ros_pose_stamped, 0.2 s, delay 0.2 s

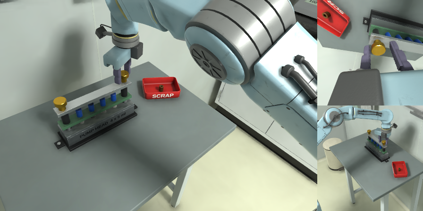R 733 36 152, 0 0 -100, -43 90 0, 41. Camera 297 335 527, 50 -52 -69, -65 -75 8
pose: {position: {x: 0.7328, y: 0.0362, z: 0.1521}, orientation: {x: -0.221, y: 0.975, z: -0.002, w: 0.002}}
gripper: {position: 0.0412}

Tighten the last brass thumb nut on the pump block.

pose: {position: {x: 0.7428, y: 0.0466, z: 0.1523}, orientation: {x: -0.601, y: 0.799, z: -0.002, w: -0.001}}
